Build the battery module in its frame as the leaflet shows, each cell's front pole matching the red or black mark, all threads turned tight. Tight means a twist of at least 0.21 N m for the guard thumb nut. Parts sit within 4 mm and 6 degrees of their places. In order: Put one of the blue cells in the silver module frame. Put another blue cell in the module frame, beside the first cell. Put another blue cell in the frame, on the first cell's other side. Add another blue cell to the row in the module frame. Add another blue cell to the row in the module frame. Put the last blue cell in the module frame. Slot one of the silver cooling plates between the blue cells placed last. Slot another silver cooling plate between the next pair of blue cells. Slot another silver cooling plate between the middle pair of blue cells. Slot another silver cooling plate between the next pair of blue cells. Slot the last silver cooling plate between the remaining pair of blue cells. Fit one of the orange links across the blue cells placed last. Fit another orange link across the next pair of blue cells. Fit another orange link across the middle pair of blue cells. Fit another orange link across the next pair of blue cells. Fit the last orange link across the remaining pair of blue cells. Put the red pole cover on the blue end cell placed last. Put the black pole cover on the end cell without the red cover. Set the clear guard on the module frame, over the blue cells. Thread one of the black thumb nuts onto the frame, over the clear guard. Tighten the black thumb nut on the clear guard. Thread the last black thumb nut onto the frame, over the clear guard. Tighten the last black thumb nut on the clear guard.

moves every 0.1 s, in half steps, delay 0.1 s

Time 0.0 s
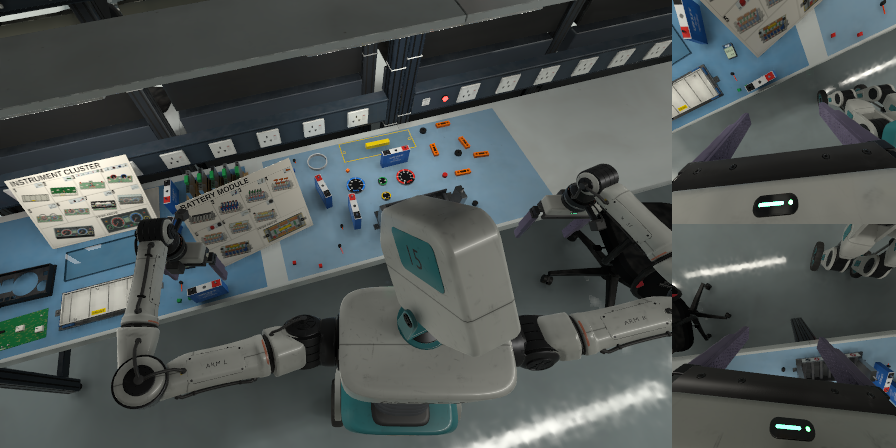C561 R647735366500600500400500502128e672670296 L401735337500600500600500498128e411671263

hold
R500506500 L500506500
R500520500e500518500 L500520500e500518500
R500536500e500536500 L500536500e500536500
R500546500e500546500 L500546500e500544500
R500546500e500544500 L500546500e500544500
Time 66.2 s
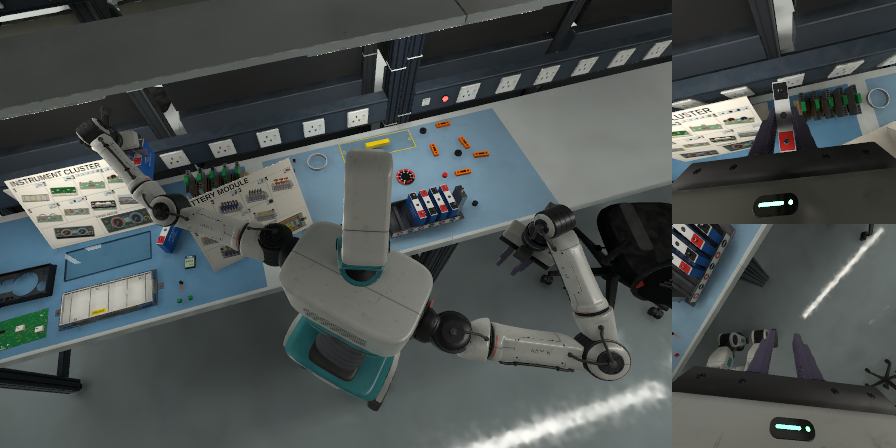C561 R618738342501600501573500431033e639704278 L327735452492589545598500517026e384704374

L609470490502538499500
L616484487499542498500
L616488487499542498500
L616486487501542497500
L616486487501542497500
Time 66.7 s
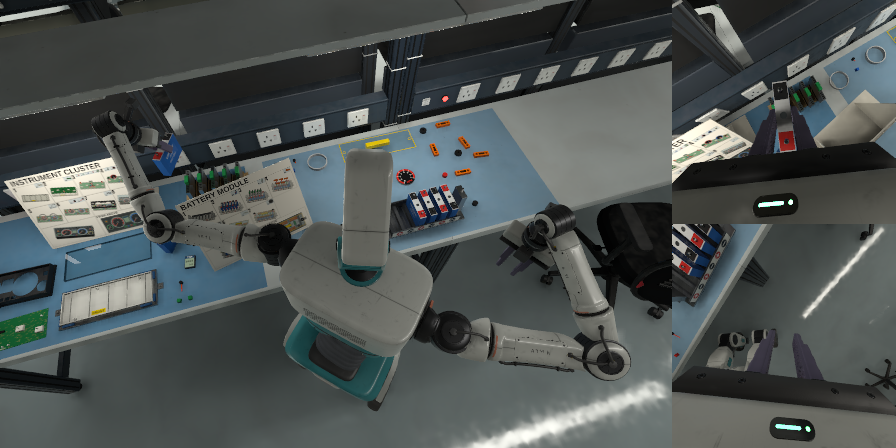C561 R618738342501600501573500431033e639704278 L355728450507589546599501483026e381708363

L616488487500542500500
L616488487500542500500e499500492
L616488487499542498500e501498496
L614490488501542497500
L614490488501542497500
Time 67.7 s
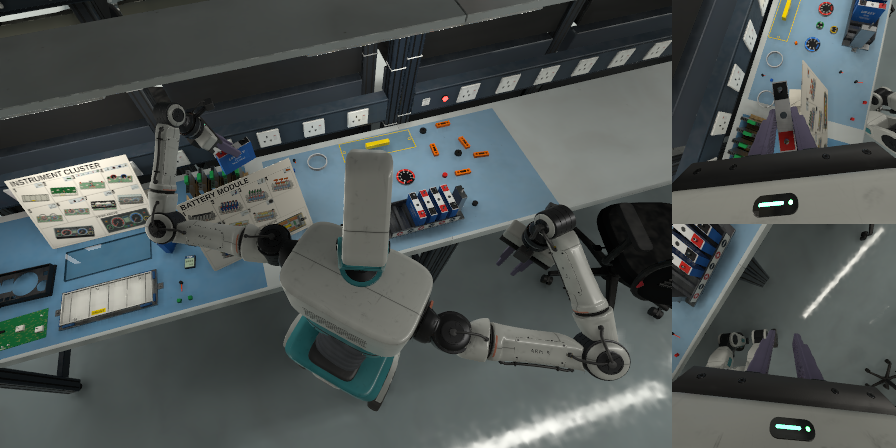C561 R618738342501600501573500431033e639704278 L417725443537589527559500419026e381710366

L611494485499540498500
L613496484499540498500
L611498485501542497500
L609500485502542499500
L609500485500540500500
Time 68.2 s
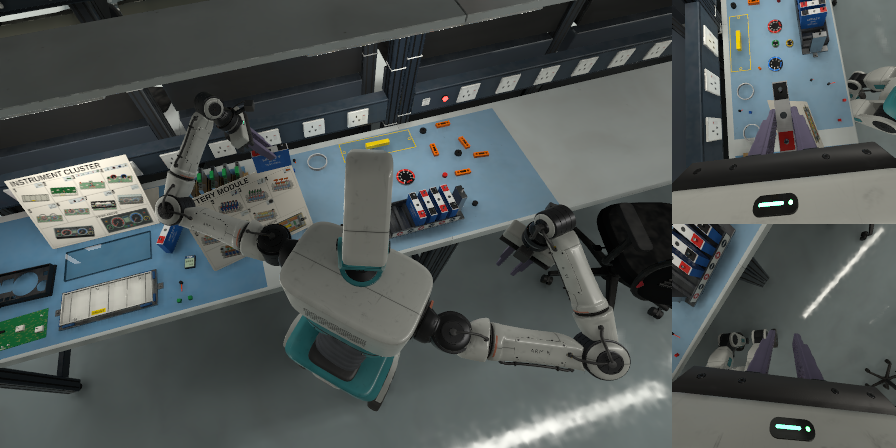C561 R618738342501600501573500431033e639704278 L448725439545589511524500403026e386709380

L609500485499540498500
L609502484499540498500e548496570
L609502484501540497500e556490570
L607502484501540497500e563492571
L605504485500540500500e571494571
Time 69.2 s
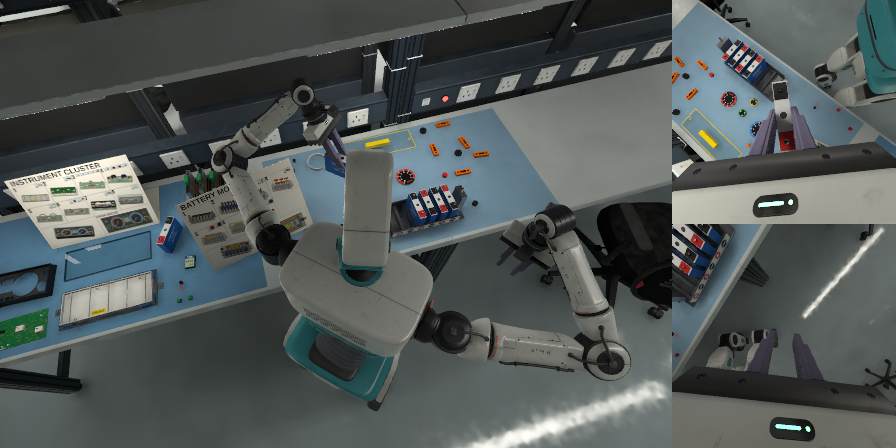C561 R618738342501600501573500431033e639704278 L506729431540589476449500414026e421707419

L603510486501538497500e609492534
L603512486501538497500e610488523
L602512488501540497500
L602512488502540499500
L602514488502538499500
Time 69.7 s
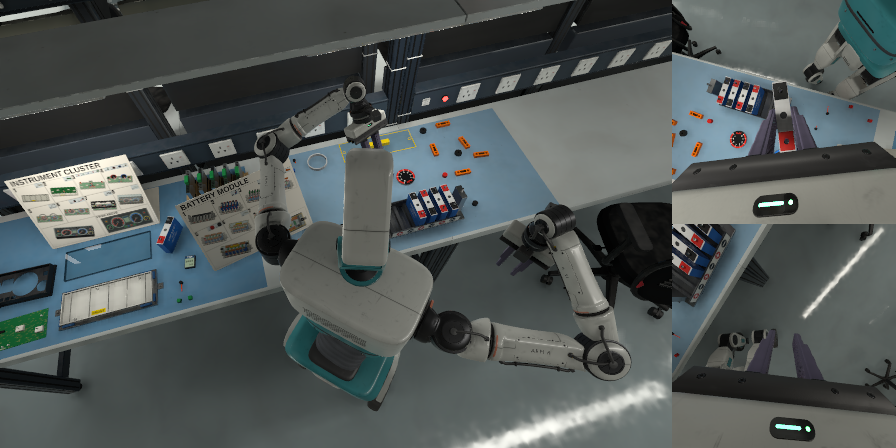C561 R618738342501600501573500431033e639704277 L535733427528588462420499440026e453705427

L602516488501538497500
L596528490499536498500
L580546491502530499500
L547574496502518499500
L519594500e510542499
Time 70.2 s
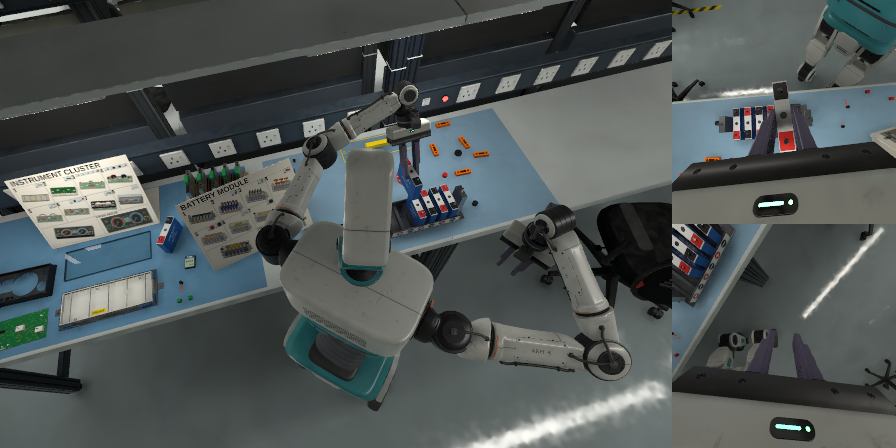C561 R618738342501600501573500431033e639704278 L561741424513588455404499471026e489703421

L501604504e487550511
L497594503500500500500e487548506
L498570501e494536502
L498546501e498526501
L499520503e496514499
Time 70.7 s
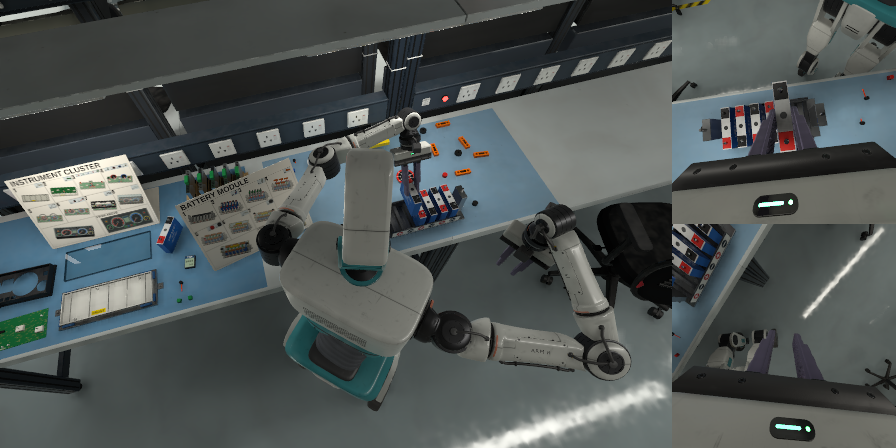C561 R618738342501600501573500431033e639704278 L564766424512588455403499474026e489715421

Le500502500
hold
hold
hold
L498512501
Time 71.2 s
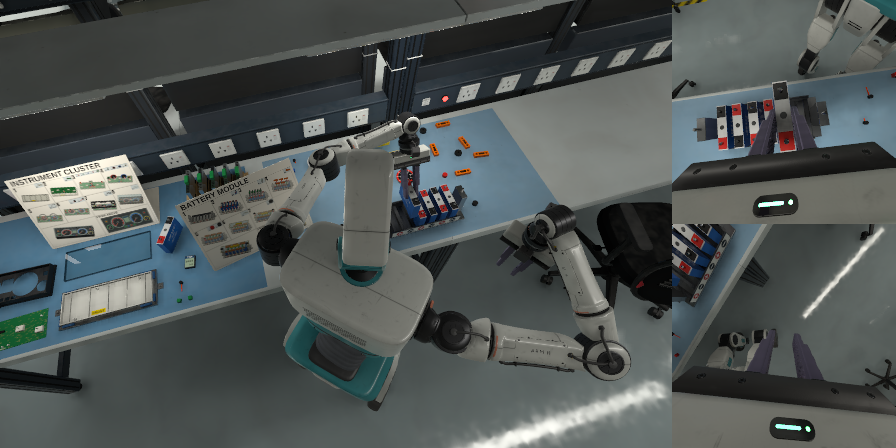C561 R618738342501600501573500431033e639704278 L564769424512589455404500474026e489717421

L497528499
L497546499
L498554501
L498558501
L500554500e501520496
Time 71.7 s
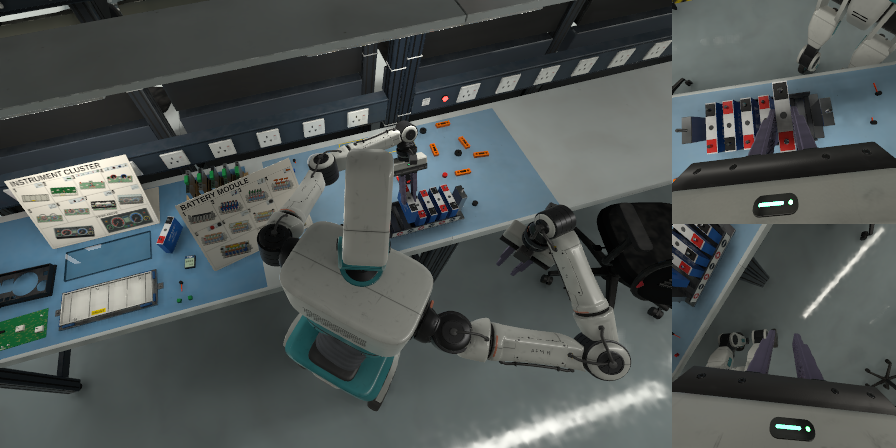C561 R618738342501600501573500431033e639704278 L563780424512588455404499474026e488722421

L500546500
L500538500
L500532500
L498528501
L498522501
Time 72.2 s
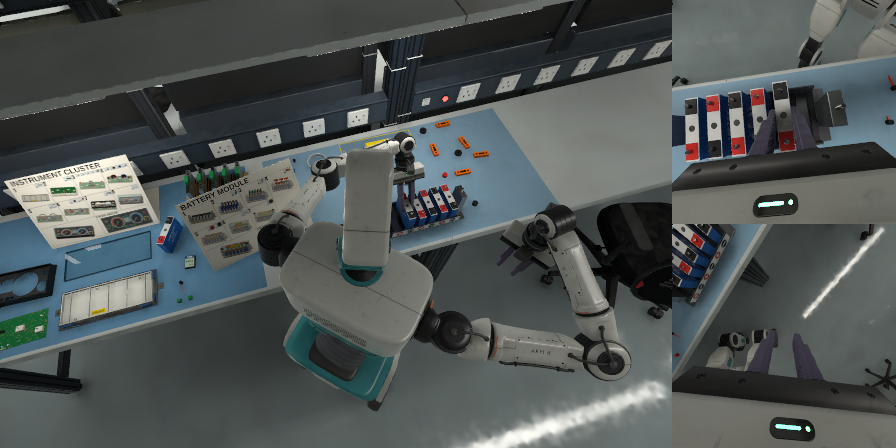C561 R618738342501600501573500431033e639704278 L563792424512588455404499474026e489728419

L501516502
L500508500
hold
hold
L500502500500500500510
L500502500500500500507
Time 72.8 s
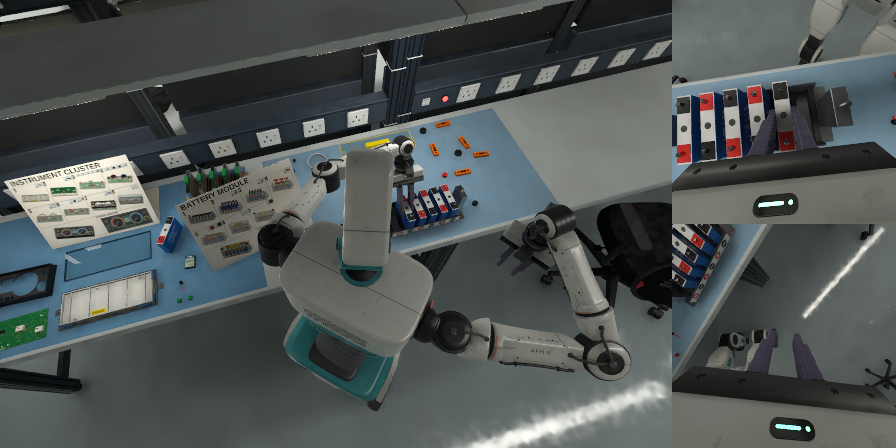C561 R618738342501600501573500431033e639704278 L563795424512588455404500474026e489730418

hold
hold
L498500501
hold
hold
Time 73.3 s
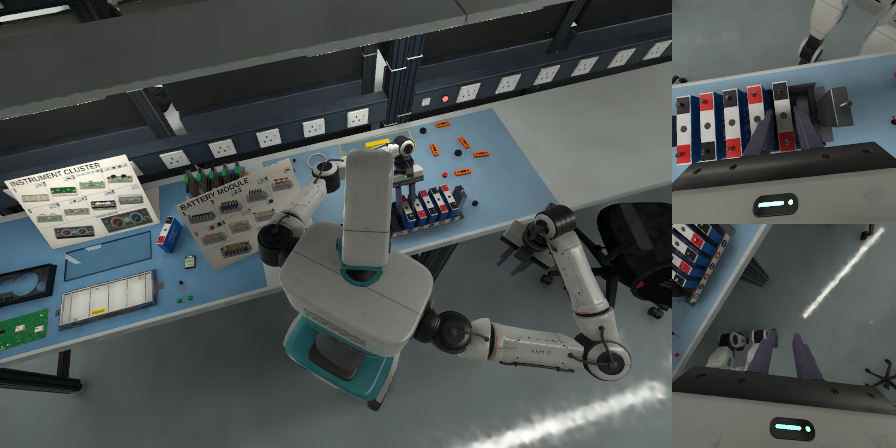C561 R618738342501600501573500431033e639704278 L563795424512588455404500474036e489730418

hold
hold
hold
hold
hold
L500482500
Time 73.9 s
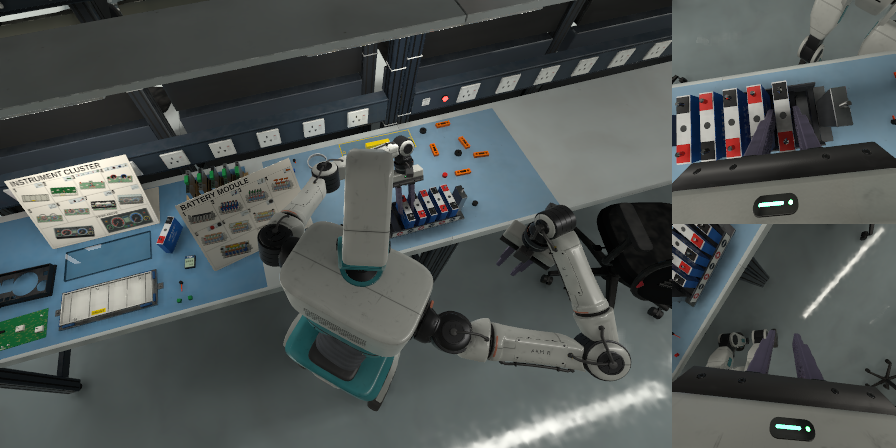C561 R618738342501600501573500431033e639704278 L563795424512588455404500474033e489730418

L500458500
L500428500
L500408500e496452512
L498398501
L491398499500498500500
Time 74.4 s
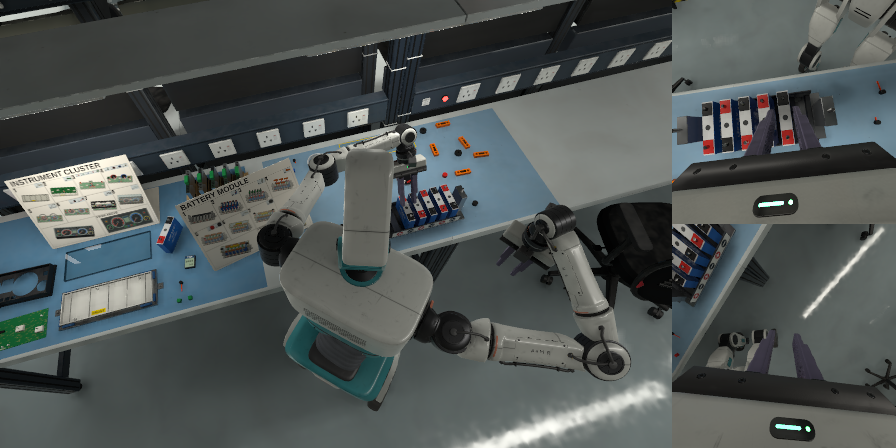C561 R618738342501600501573500431033e639704278 L563778424512589455404500473033e488723420

L467408497503490501500
L439424496503480501500
L418448495503472501500e385488529
L405466495503466503503
L401476494503464503500
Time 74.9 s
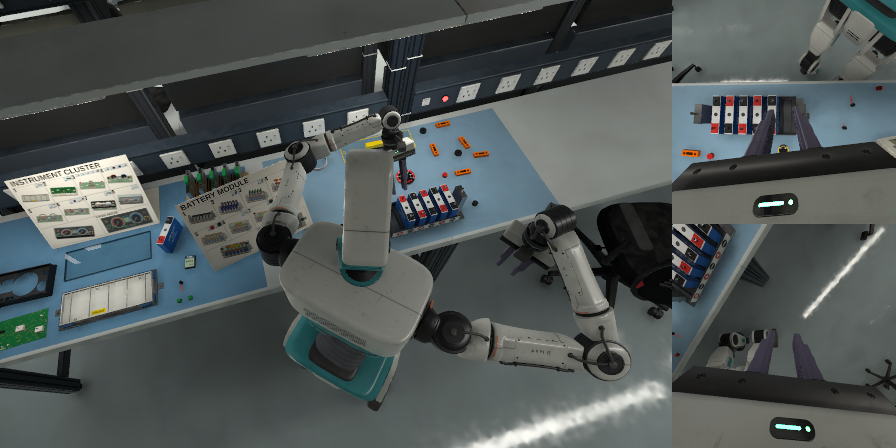C561 R618738342500600501573500431033e639704278 L549758423519590461410501457033e470715427

L399480495503466503500
L398480493502466506500
L398480493502466506500
L397482496502466506500e388486469
L395484496502464506503e388484458
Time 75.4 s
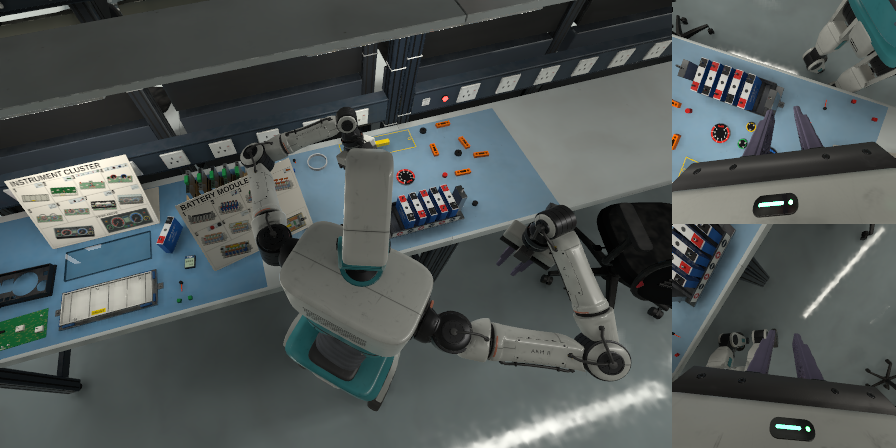C561 R618738342500600501573500431033e639704277 L521752421527593474429501430036e437714425

L395482496502464506500
L396482494500466506500
L396486494500466506500
L394486494501464508500
L392486495501464508500
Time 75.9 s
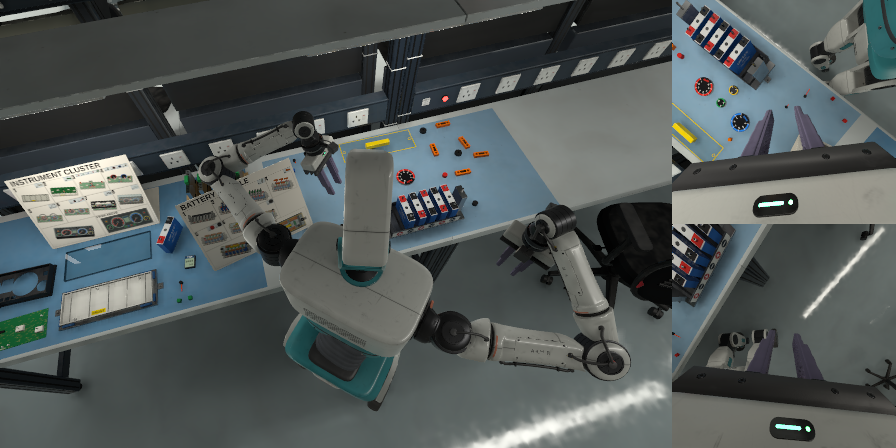C561 R618738342500600501573500431033e639704278 L493747420530594486456500410039e408711410

L392486495501464508503
L392488495501464508500
L394488494500466506504
L394490494500466506500
L392490495501464508500
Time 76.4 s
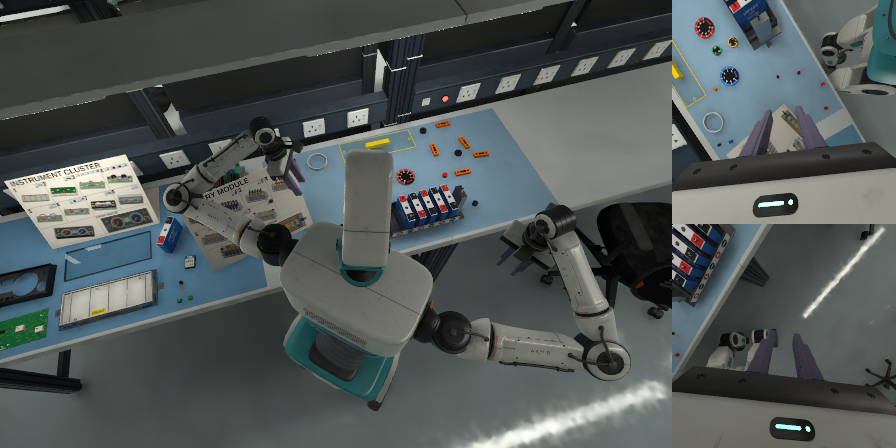C561 R618738342500600501573500431033e639704278 L464744418527596497488500401043e389709386

L392492495499464509500e469506418
L392492495498464507500e479506421
L392494495498464507503e482490411
L391496491497466510500e489464408
L391494491497466510500e496448404
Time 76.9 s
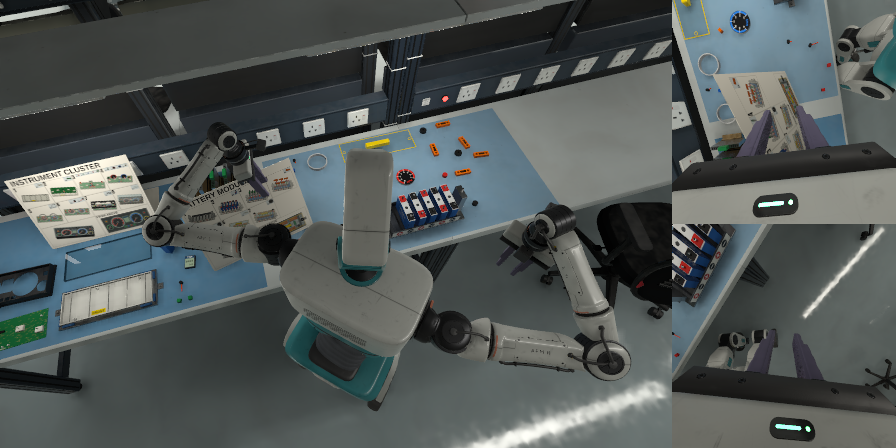C561 R618738342501600501573500431033e639704278 L435742417521598505523500403046e380709361

L392494493498464507500e507440411
L392494495498464507500e510454431
L392496493498464507500
L392500493496464508503
L393500491496464508500
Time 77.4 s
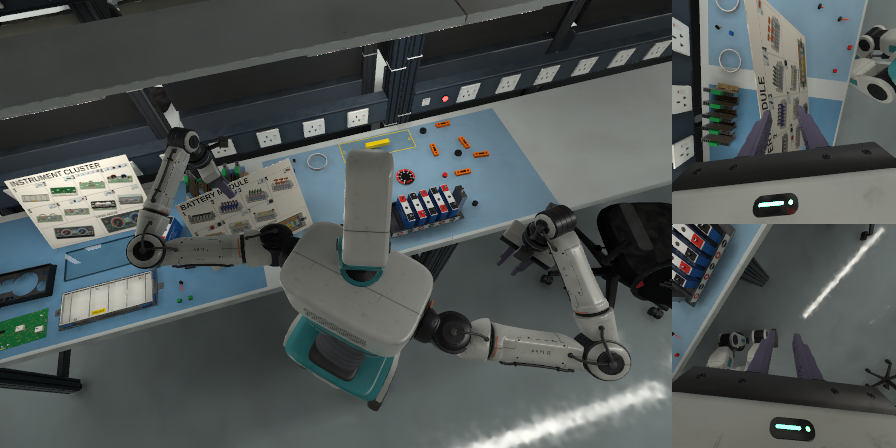C561 R618738342501600501573500431033e639704278 L405740414513599508554499416046e382697340

L393500491496464506500
L391502491496464506504
L391502491494464506500
L393502491494464506500
L394504492496464506500
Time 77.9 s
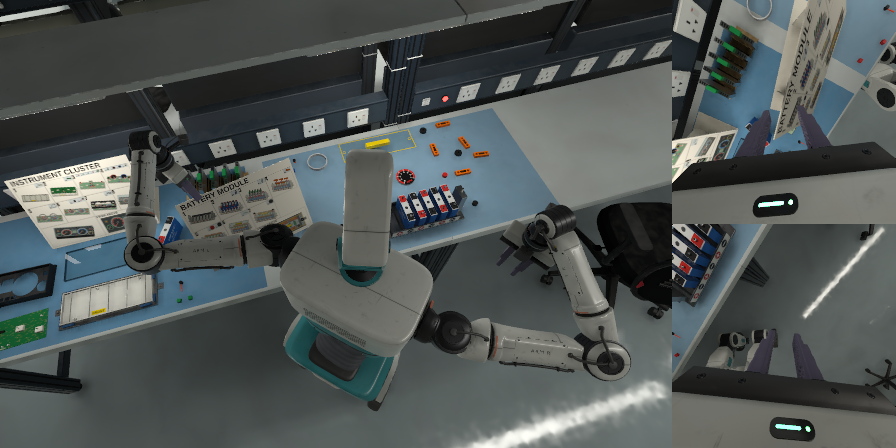C561 R618738342501600501573500431033e639704278 L375740412506600506579499439050e383694336

L393506491496464506500
L393506491494464506503
L396508492493466505500
L398518493493466505500
L404532493495468504500
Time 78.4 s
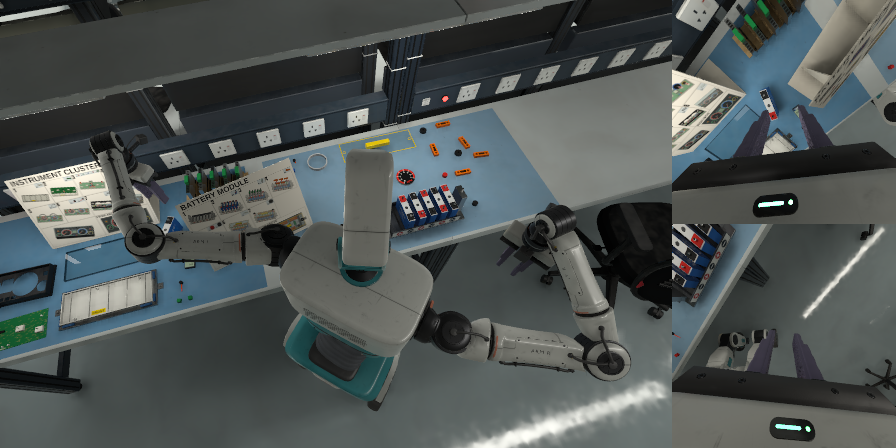C561 R618738342500600501573500431033e639704278 L346742409502600502595499468053e383691343

L435562497497478503500
L468590500497488503500
L488604502499496503500
L497606503
L501604502
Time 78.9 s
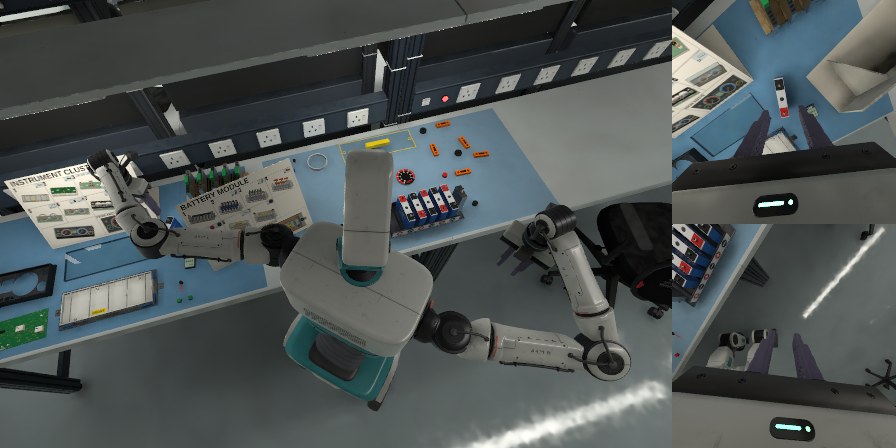C561 R618738342500600501573500431033e639704278 L334763407501600499598499482053e381698350

L503598501
L503576501
L501552502
L501526502
hold
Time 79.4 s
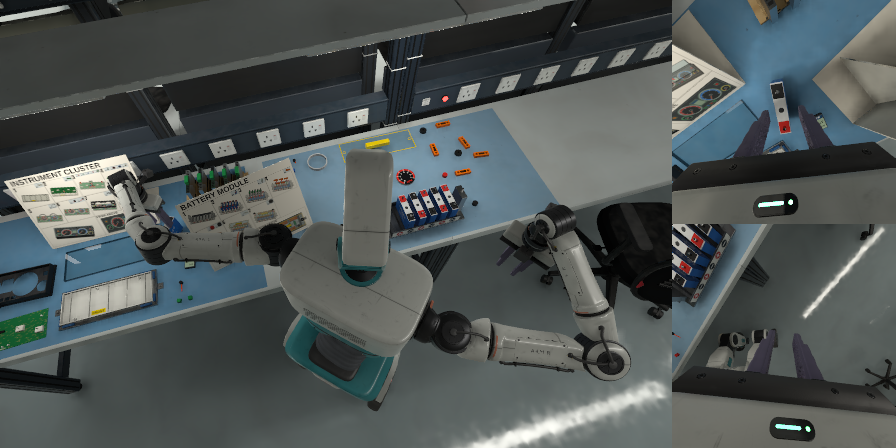C561 R618738342500600501573500431033e639704278 L334784408500600499598499482053e380706349

hold
hold
hold
L494516494
L489532491
L490544495
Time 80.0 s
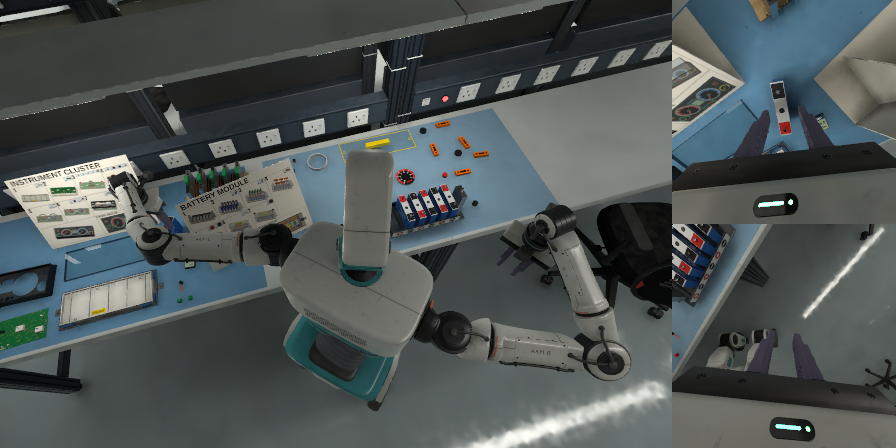C561 R618738342501600501573500431033e639704278 L334786407500600500598500482053e380707349

L496548499
L500544500
L500538500
L500522500
hold
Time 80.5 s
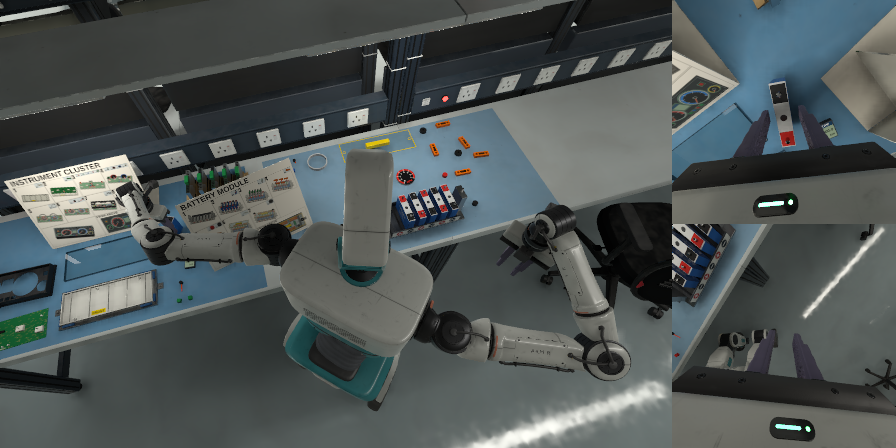C561 R618738342501600501573500431033e639704278 L333798407501600500598499482053e380712351

L499500498
L499500498500500500461
hold
hold
hold
hold
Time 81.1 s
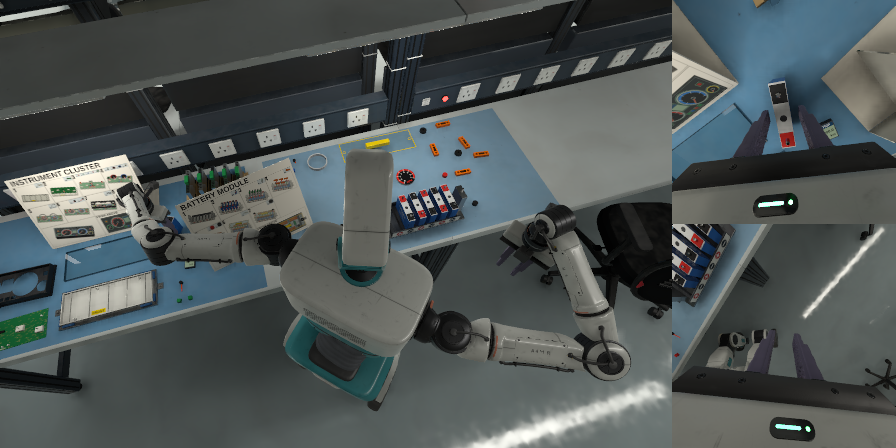C561 R618738342501600501573500431033e639704278 L333798406500600500598499482053e380712351

hold
hold
hold
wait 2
L501480502
L504458505500500500500
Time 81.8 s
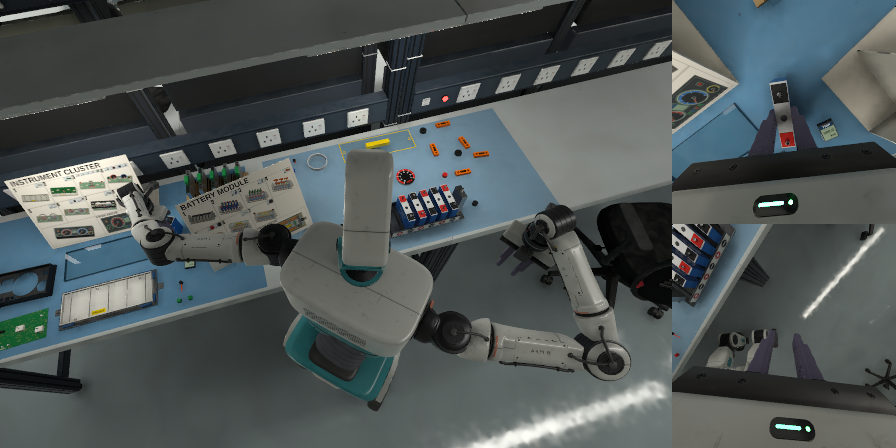C561 R618738342501600501573500431033e639704278 L333798406500600500598500482026e380712351

L513434519
L526420538503500501500
L544428559504502501500
L555446572
L559456579504504499500
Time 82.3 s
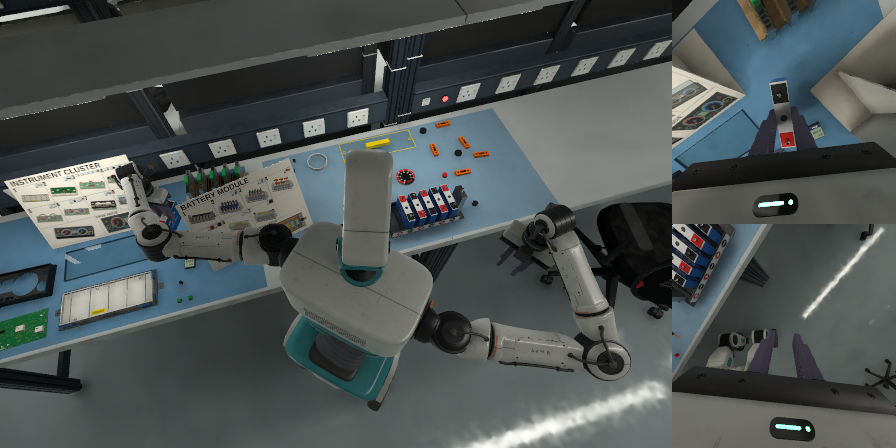C561 R618738342501600501573500431033e639704278 L340781416500600501598501482026e380706351

L562460580504504501500
L565464577
L569466576504502501500
L570466575
L572468573
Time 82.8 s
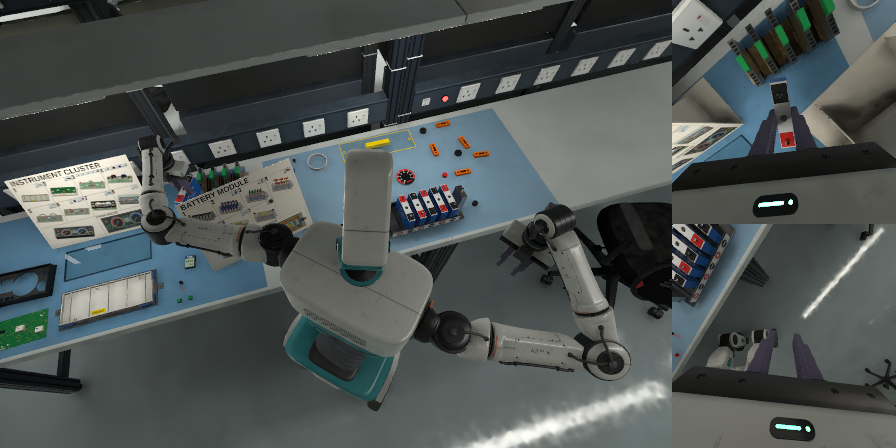C561 R618738342501600501573500431033e639704278 L357771438499600504598502479026e381704362

L575472571502500499500
L579474568
L582476565
L585478562
L588480558
